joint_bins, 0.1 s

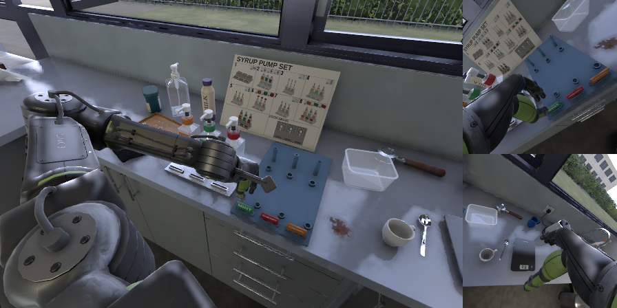R joints 99 23 -62 79 -119 100 -133, 585 -108 371, 0 0 -100, 100 0 0, 96, tips 15 -12 123, 21 106 124, 4 106 125, -13 107 122, -28 104 102. L joints 95 87 -111 140 40 -70 81, 370 331 97, 1 0 -100, -96 -29 -1, 18, tips 15 -31 125, 24 -63 126, 6 -63 125, -10 -40 66, -21 -39 59. Torso joints 447. Base. Head 48 41. Camera 79 65 575, 50 56 -66, 74 -67 0

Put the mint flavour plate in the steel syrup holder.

128 128 128 129 128 128 128 255 128 128 128 128 128 128 128 128 128 128 128 128 128 128 128 133 125 118 127 123 128 135 48 128 128 128 128 128 128 128 128 128 128 128 128 128 128 128 129 128 128 128 128 128
